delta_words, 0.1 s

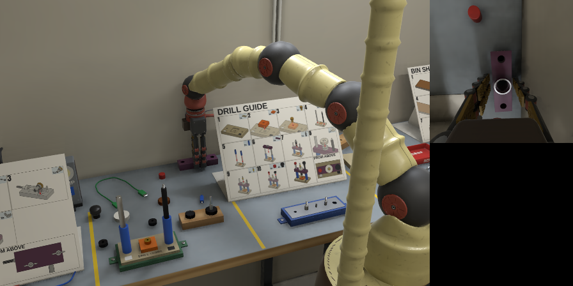R -84 737 1366, -1 100 4, -30 -4 95, 53. Base. Camera 765, -1 44 90, 100 3 0

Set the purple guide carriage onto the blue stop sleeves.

R right 0 tipaway 0 B500500500
